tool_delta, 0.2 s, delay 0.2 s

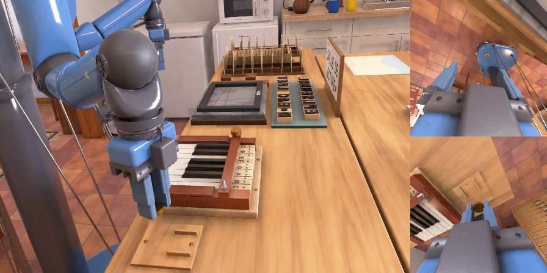R -106 316 437, 0 100 0, -53 0 -85, 25. L -186 284 1236, 0 100 0, 17 0 -99, 94. Base. Camera 1294, -4 43 90, 100 9 0

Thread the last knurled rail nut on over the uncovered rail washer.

R520436497500500414494 L500500500 B500500500
